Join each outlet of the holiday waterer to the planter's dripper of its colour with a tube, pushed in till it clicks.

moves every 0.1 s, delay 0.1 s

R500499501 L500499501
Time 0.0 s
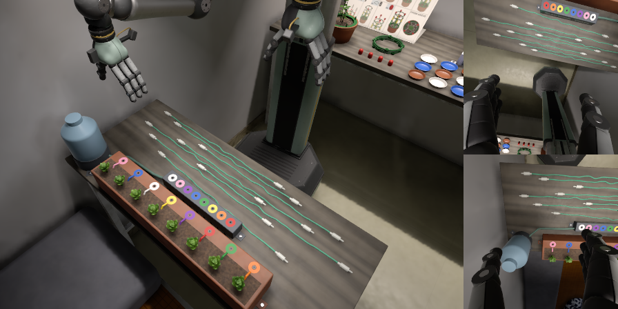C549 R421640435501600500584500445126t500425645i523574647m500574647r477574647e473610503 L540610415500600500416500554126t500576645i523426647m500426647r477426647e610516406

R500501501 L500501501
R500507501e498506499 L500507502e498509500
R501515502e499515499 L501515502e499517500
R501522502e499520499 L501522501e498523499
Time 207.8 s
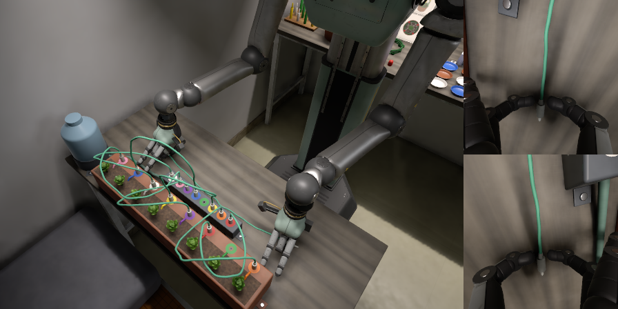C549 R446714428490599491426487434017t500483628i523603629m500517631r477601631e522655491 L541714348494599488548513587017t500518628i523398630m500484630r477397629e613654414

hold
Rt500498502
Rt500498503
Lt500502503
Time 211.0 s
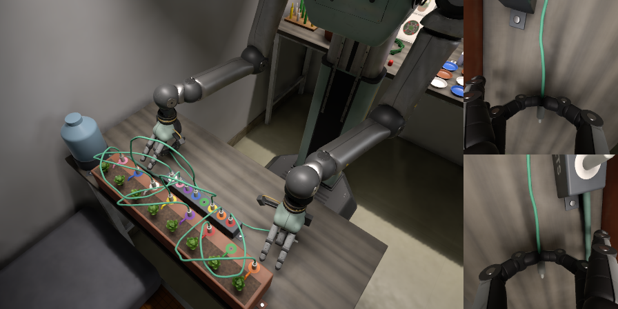C549 R447707427490599491426487434000t500490628i523589640m500506630r477587641e522655491 L539707349493599489548513587000t500511629i523408638m500493632r477408638e613654414

Rr500497501 Li500494495r500494496
Li500489491r500489491
Rr500497502
Rr500495502
hold
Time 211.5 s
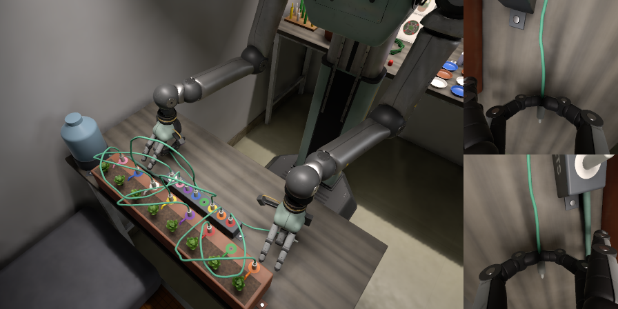C549 R447707427490599491426487434000t500490628i523589640m500506630r477584643e521655491 L539707349493599489548513587000t500511629i523398630m500493632r477398630e613654414

Rr500498501
Rr500497501
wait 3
Ri500507494r500513493
Ri500508494r500520488
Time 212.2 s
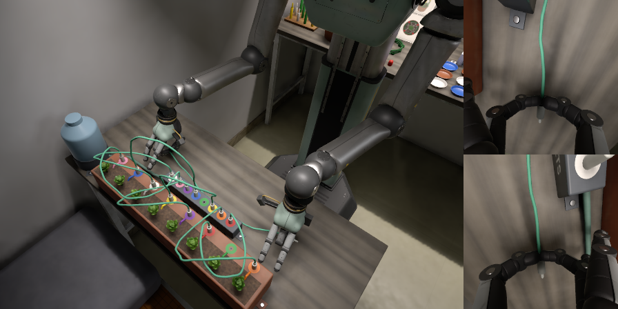C549 R447707427490599491426487434000t500490628i523589640m500506630r477577645e521655491 L539707349493599489548513587000t500511629i523397629m500493632r477397628e613654414

Rr500520488
Ri500507494r500516488
Ri500507494r500510492
Ri500507494
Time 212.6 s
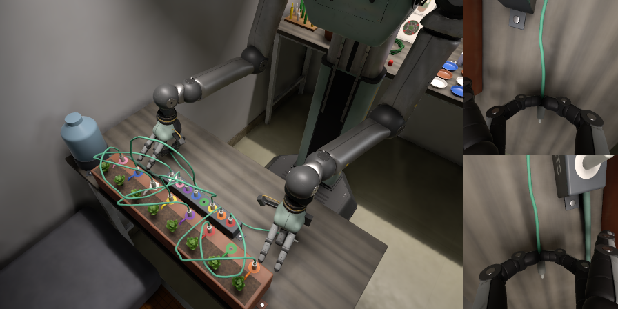C549 R447707427490599491426487434000t500490628i523595636m500506630r477599632e521655491 L539707349493599489548513587000t500511629i523397629m500493632r477397628e613654414

Ri500507494
Ri500507494
hold
hold
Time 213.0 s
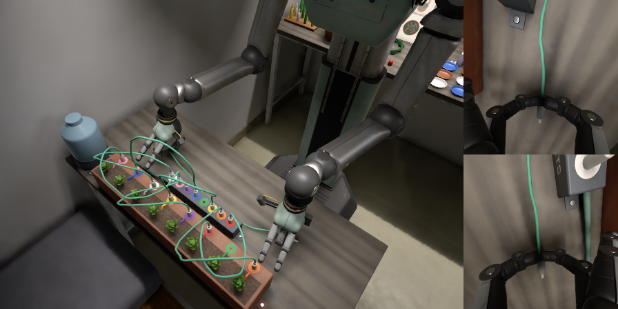C549 R447707427490599491426487434000t500490628i523599632m500506630r477603628e521655491 L539707349493599489548513587000t500511629i523397629m500493632r477397628e613654414

R503492502498503502500 L502492502498498503500
R506484503497506505500 L504484505495497506500
R510475505495509507500 L507475508492495510500
R512469507494512509500 L508470510490493514500
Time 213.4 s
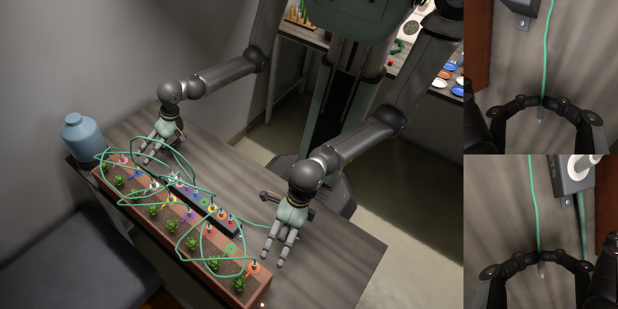C549 R449701428483598488422479442000t500490628i523601630m500506630r477603628e524657497 L540701351485597481543523588000t500511629i523397629m500493632r477397628e619656418

R512467506493513510500 L508467511490493515500
R512467505492513510500 L507467511490493515500
R512468505492512509500 L507467510490493515500
R513469504492511508500 L507468510490493515500
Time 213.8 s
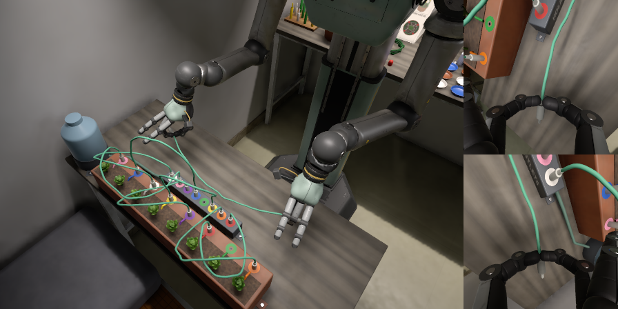C549 R454687431466592482416461461000t500490628i523601630m500506630r477603628e522657512 L543687355467587464525544586000t500511629i523397629m500493632r477397628e633659425

R514469501489510507500 L509468511491493515500
R514468498486509505500 L511469511492493516500
R515468496484507504500 L511469510492493517500
R515468495484506504500 L511469509492493517500e534493496
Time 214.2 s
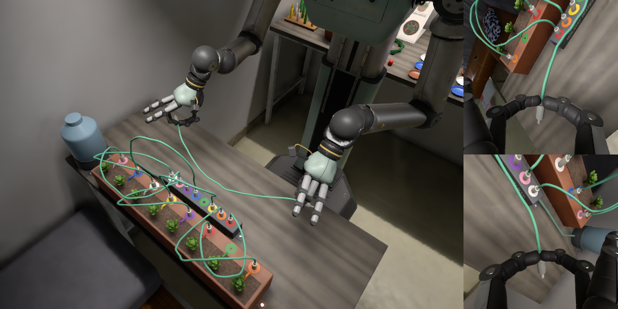C549 R459673430455584470416449481000t500490628i523601630m500506630r477603628e519655523 L546673359453572450504559581000t500511629i523397629m500493632r477397628e649658427

R514469495484507504500 L510469509492493516500e529493497
R513472494484507503500 L509472508493493516500e520495507
R511479492483507502500 L504478504496493516500e513497511
R510485490482507501500 L499485498499493515500
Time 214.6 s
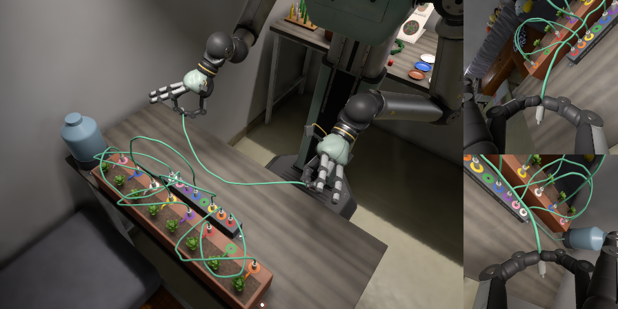C549 R464662427448573456418443504000t500490628i523601630m500506630r477603628e514652531 L549661362443554438481564574000t500511629i523397629m500493632r477397628e659655429

R510489488482507501500 L495489494502493515500
R510492487483507501500 L494491492503494515500
R508493487482508501500e507502499 L493492492503494516500
R508493488482508500500e522509496 L493492492503494516500
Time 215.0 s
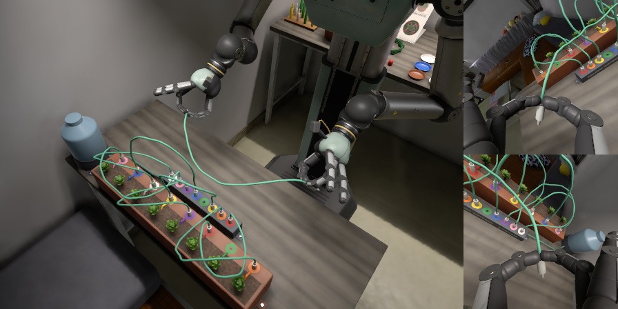C549 R467658421442561446420446525000t500490628i523601630m500506630r477603628e511650533 L547657359439545434462556573000t500511629i523397629m500493632r477397628e660655430

R510493488482507500500e523509496 L494492492504494515500
R509493487482507501500e520507496 L493493492503494515500
R508497484482506501500e517506495 L488496489503495514500
R506501481481506500500e514505495 L483500485502497514500
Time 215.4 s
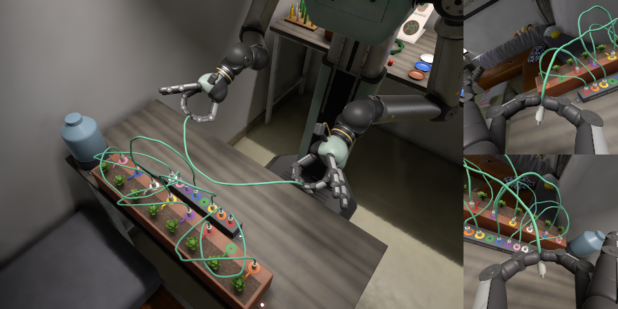C549 R471655414435543437424457549000t500490628i523601630m500506630r477603628e522654531 L542654354436533430443540571000t500511629i523397629m500493632r477397628e657656431

R506503479480505500500 L480504482502498513500
R506503478481504500500 L479505481502499513500
R506504478481504500500 L478505481501499513500
R506505477481504500500 L478506482501499512500
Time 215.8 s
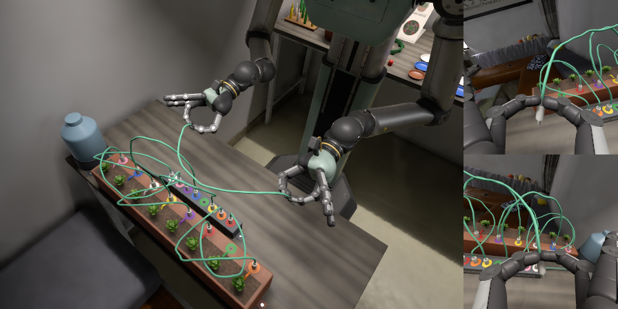C549 R473656405430525433428474565000t500490628i523601630m500506630r477603628e528656527 L533656345433522429434526571000t500511629i523397629m500493632r477397628e650657427

R507510476482503500500 L476508482502499512500
R508516473484503500500 L472510483502499512500
R510527469487502499500 L467513486502499512500
R511535465490501499500 L463516488503498511500
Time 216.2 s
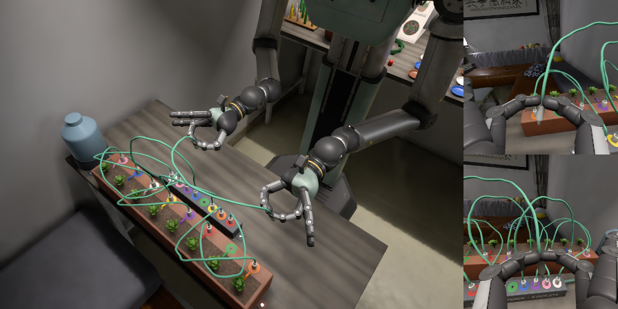C549 R477664392427509432431491572000t500490628i523601630m500506630r477603628e534659516 L520660338431511428430512570000t500511629i523397629m500493632r477397628e637659425

R512539464492500499500e511502461 L462518490503498510500
R511539466494500499500e510499459 L463521492502499508500
R508539473496500499500e509497461 L471527494502499505500
R506537480e508496467 L481530497501499503500
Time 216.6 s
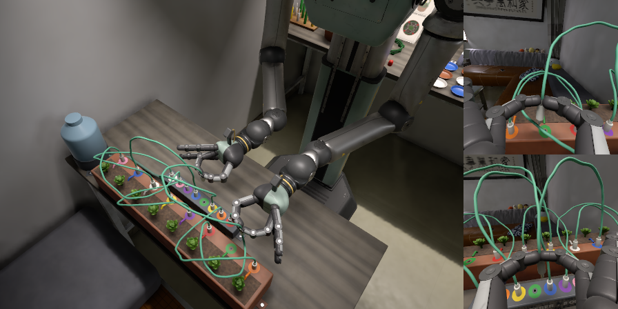C549 R481681377427503432432500573000t500490628i523601630m500506630r477603628e539659499 L505670333432505427427501568000t500511629i523397629m500493632r477397628e620657423

R504528489e505497477 L491525500
R502516498500500500500e502499489 L498515501
R501507502 L501506501
hold
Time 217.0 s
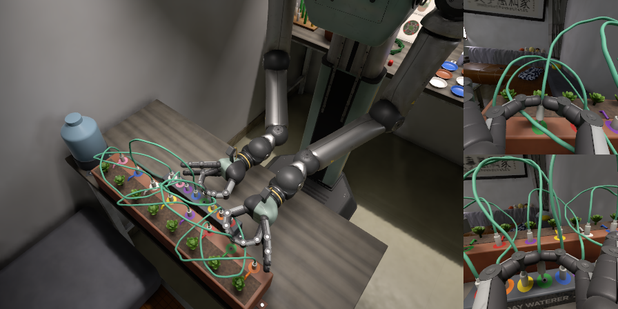C549 R482690375427503432432500573000t500490628i523601630m500506630r477603628e541658493 L502678333432505427427500568000t500511629i523397629m500493632r477397628e616657422

hold
hold
hold
hold
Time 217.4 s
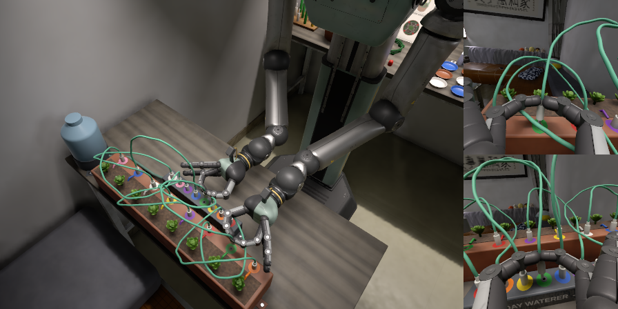C549 R482690375427503432432500573000t500490628i523601630m500506630r477603628e541658493 L502678333432505427427500568000t500511629i523397629m500493632r477397628e616657422

R500499501
hold
R500500500 L500500501
R497503499500501500500 L499502500
R495507499501502499500 L497504499500500499500
R496508499 L496506498
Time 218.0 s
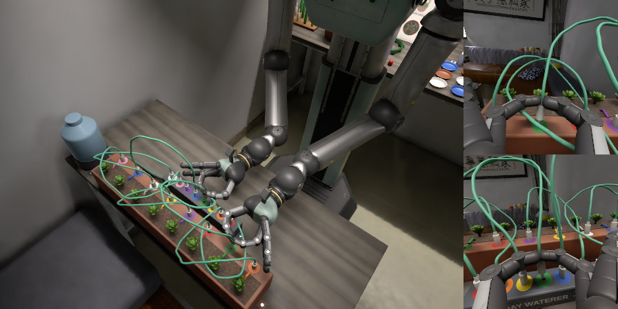C549 R481691374427503432432500573000t500490628i523601630m500506630r477603628e541657491 L502679333432505427427500568000t500511629i523397629m500493632r477397628e615656422

R498507499 L496507498500500499500
R498507499 L497507499
R498508499 L498506499
R498508500 L498505499
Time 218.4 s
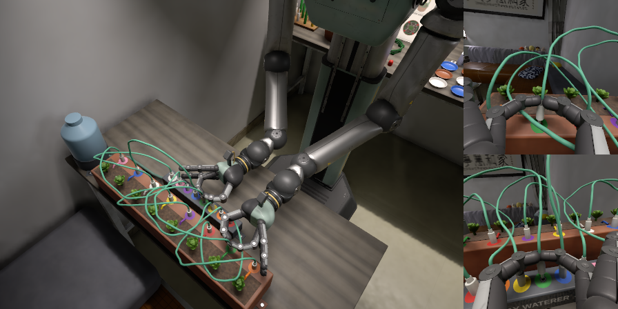C549 R480693373426504433433501574000t500490628i523601630m500506630r477603628e541657489 L500682332432506427427501568000t500511629i523397629m500493632r477397628e613656421

R499508502 L499504499
R500508504 L501504500
R501508506 L503503502
R501508506 L504503503
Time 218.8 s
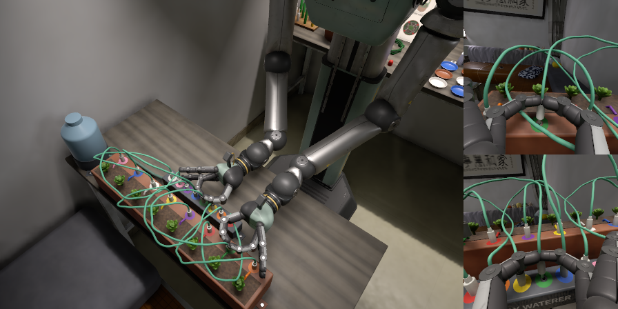C549 R480693373426504433433502574000t500490628i523601630m500506630r477604628e541657489 L500683331432505427427501568000t500511629i523397629m500494631r477397628e612655420

L505503504
hold
R501506504
hold
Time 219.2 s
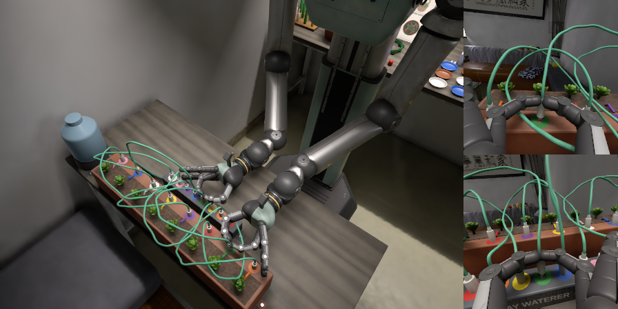C549 R480694374426504433433502574000t500490628i523601630m500506631r477604628e542657489 L501683332432505427427501568000t500512629i523397629m500494631r477397628e613656421

hold
hold
hold
hold
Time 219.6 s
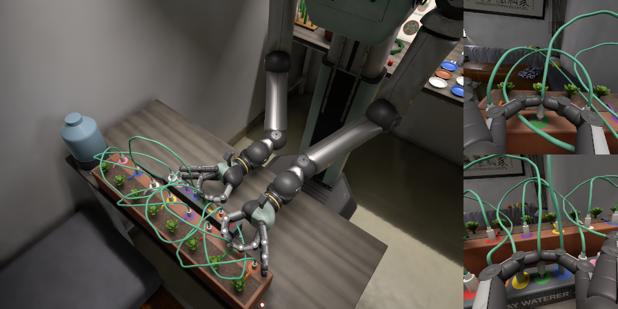C549 R480694374426504433433502574000t500490628i523601630m500506631r477604628e541657489 L501683332432505427427501568000t500512629i523397629m500494631r477397628e613656421

hold
hold
R502512505505500499500 L503507502503500497500
R504518506508499496500 L505511504505500494500
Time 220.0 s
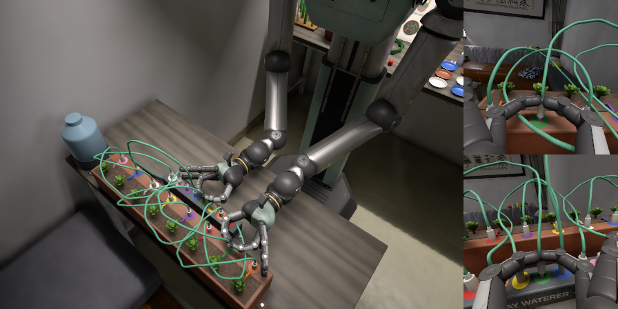C549 R480694374426504433433502574000t500490628i523601630m500506631r477604628e541657490 L501684332432506427427501568000t500512629i523397629m500494631r477397628e613656421

R504523508509499495500 L506514504506500493500
R504528509508499496500 L505517503506500494500
R504528507i500502498 L504520501505500495500e504501498
Rt500515489 L505523500504500495500
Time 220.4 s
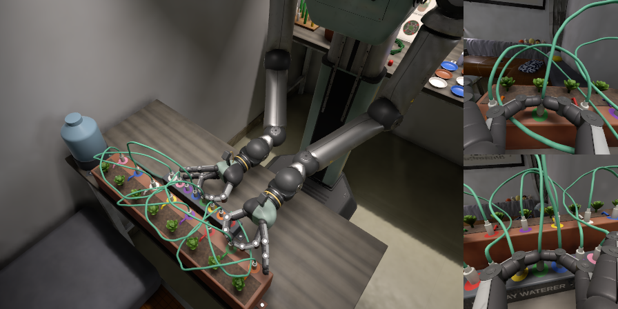C549 R481697375428512432432501573000t500490630i523602630m500506632r477604628e541657491 L502685333432515428427500568001t500512629i523397629m500494632r477397628e614656421

Ri500502498 L505524500
R502519504505500499500
R502513503
R502507501 L504518501
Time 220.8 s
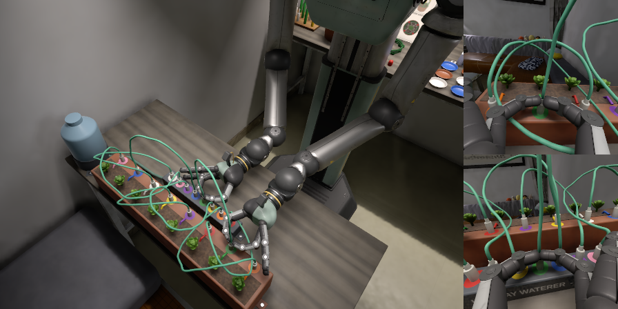C549 R481697375428512432432501573000t500489630i523602630m500506632r477604628e541657492 L502686333433516428427500568001t500512629i523397629m500494632r477397628e614656421

R502505501 L503512500
L502506500
L502504501
hold
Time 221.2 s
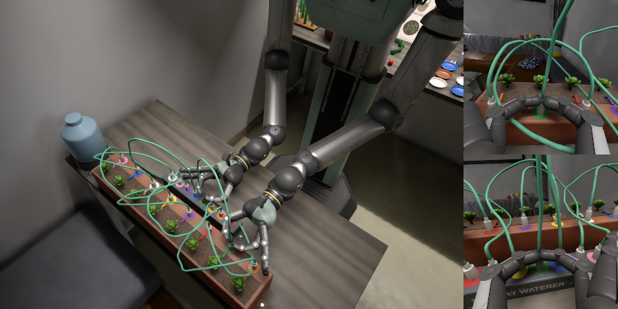C549 R481697375428514432432500573000t500489630i523602630m500505632r477604628e541658493 L502686333433519428427501568001t500512629i523397629m500494632r477397628e615657421

hold
hold
hold
hold
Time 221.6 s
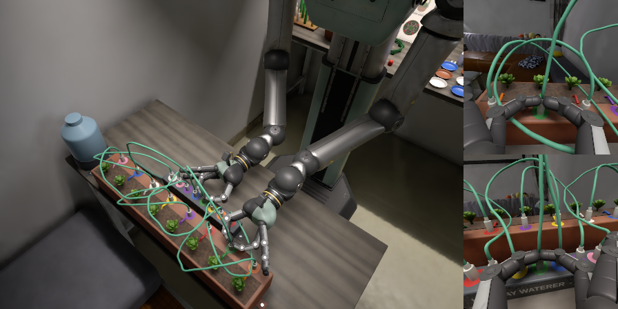C549 R481697375428514432431500573000t500489630i523602630m500505632r477604628e541658493 L502686333433519428427501568001t500512629i523397629m500494632r477397628e615656421

hold
hold
R502505501t500502499m500486489r500499501 Lt500499500i500500501m500497499r500501501
R502504501t500499498m500506498 L502502502t500502500m500492499
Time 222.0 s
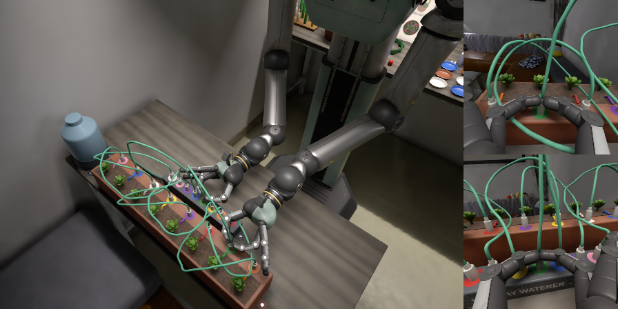C549 R481697375428514432431500573000t500489630i523602630m500505632r477604628e541658493 L502686333433519428427501568001t500512629i523397628m500494632r477397628e615656421

R502503501t500494499m500511498 L502501502t500507500m500487498
R502502501t500491499m500515497 L501500502t500508499m500490499
R503501501t500490499m500511499 L501499503t500508499m500495500
R504500501t500491500m500504501 L502497504t500506499m500500501
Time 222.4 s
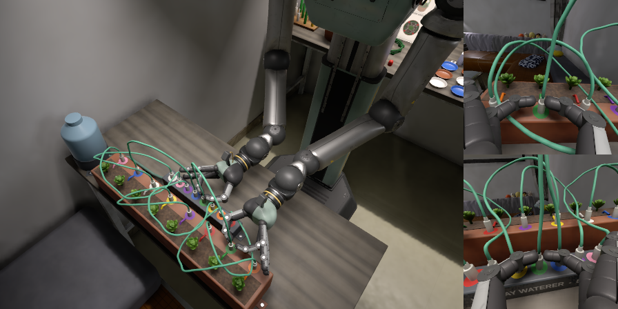C549 R481697376428515432432499573012t500486629i523602630m500516629r477603629e541658494 L502686333433520428427501568017t500517629i523398630m500483630r477398629e616657422

R505499502t500492500m500499502 L504495506
R504498503t500494500 L506492507t500500501
R506495506t500499500e499501505 L508484508t500498501
R507492509t500503501m500499500 L510476510t500497501
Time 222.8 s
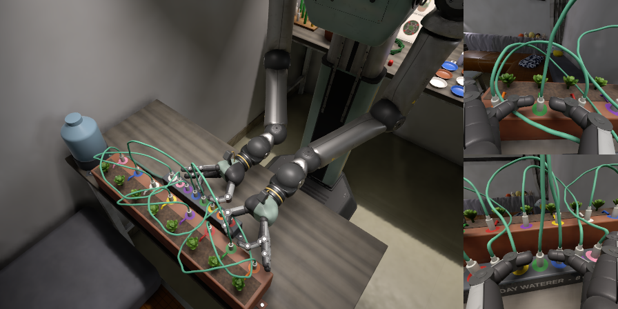C549 R482696376428515433432498573022t500478628i523602630m500517631r477603629e542658496 L504683336433520428427501568020t500521628i523399630m500483631r477398629e619658424

R508487513500500500500 L515468513
R508484518501499499500 L520466516e522503510
R505482525503499497500 L530472517500499500500e530503511
R503480531503498496500 L540482517501499500500e537502515
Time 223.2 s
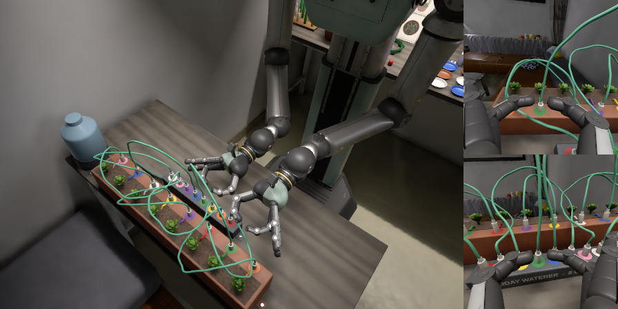C549 R485691383429517432431498572018t500481629i523602630m500517631r477603629e542659506 L511670342433520428427501568017t500519629i523399630m500484631r477398629e629659429

R500480537503497495500 L548493517502499499500
R497481543503495495500 L552500516502499499500
R496484546502494496500 L553506515502499499500
R495488548500495497500e480485556 L552510515502498499500
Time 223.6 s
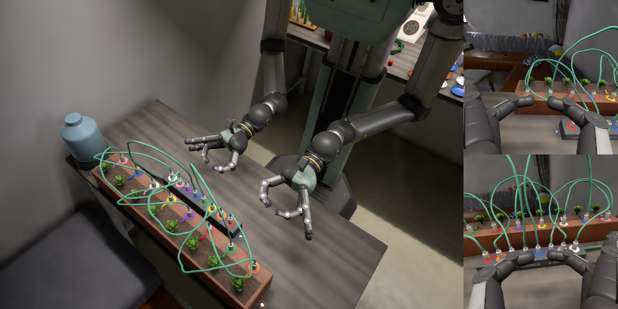C549 R485683400434526430427500568018t500481629i523602630m500517631r477603629e537657529 L532668349435523428426500567017t500518629i523399630m500484631r477398629e649658438

R495491548500495499500 L552513515502498498500
R495494547501496500500 L551516516502498498500e547483515
R496497541501497500500 L548517515502498499500
R497499533 L544517513502498499500
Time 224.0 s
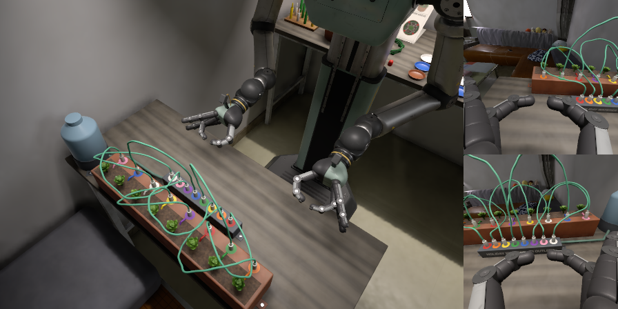C549 R482679420439528426423501563018t500481629i523602630m500517631r477603629e529648550 L554674356437527427424500565017t500518629i523399630m500484631r477398629e669651445

R498500522501500500500 L531513508
R499500514501500500500 L519509505500499499500
R499500507 L509505502
hold
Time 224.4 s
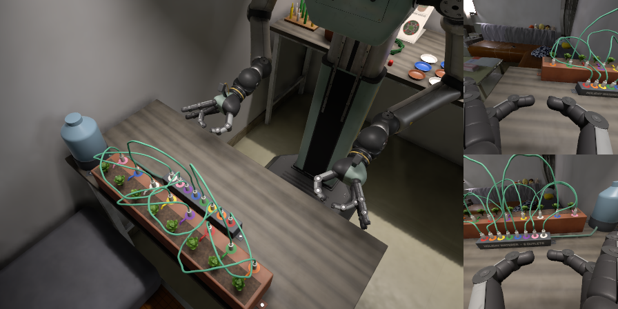C549 R482679429440529425422500563018t500481629i523602630m500517631r477603629e528644556 L566679359438529427423500564017t500518629i523399630m500484631r477398629e676647448

hold
hold
hold
hold
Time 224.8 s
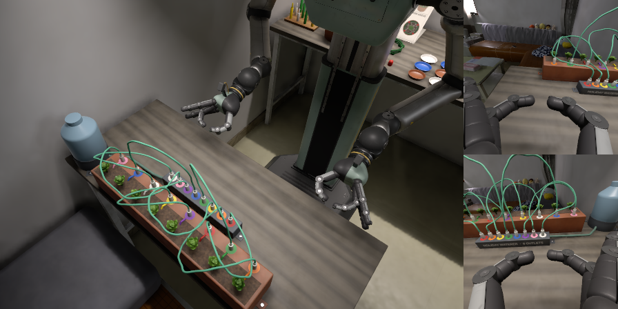C549 R481680429440529425422500563018t500481629i523602630m500517631r477603629e527644557 L566679359439529426423500564017t500518629i523399630m500484631r477398629e676646448

hold
R500500500
hold
R501500500
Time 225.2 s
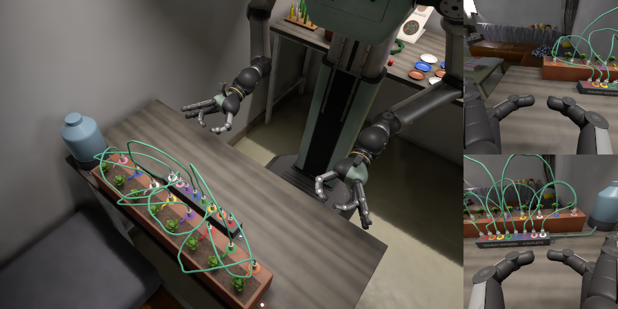C549 R481680429440529425422500563018t500481629i523602630m500517631r477603629e527644557 L566679359439529426423500564017t500518629i523399630m500484631r477398629e676646448

R501500500
hold
hold
hold
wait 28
done
